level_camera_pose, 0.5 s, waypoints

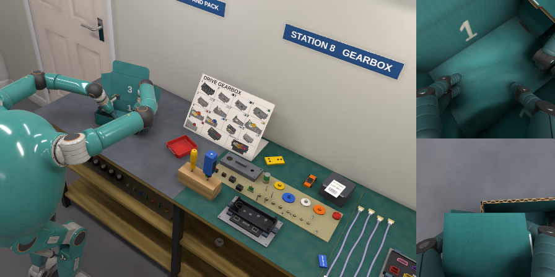R -254 1255 1515, -14 90 -41, -95 -1 30, 37, tips 0 -27 129, 12 24 130, -12 29 130. L -378 1251 1598, 33 90 28, 57 5 -82, 85, tips 0 52 146, 12 -50 147, -12 -50 146. Base. Camera 1273, 6 64 76, 100 -9 0
R437814629486590459405499530037t500500500i500500500m500500500 L406813649533590528557505418085t500500500i500500500m500500500 B500500500

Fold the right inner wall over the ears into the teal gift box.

R438814629486589457405500531035t500501500m500498500 L405817649532591527556505417070t500494500m500510501
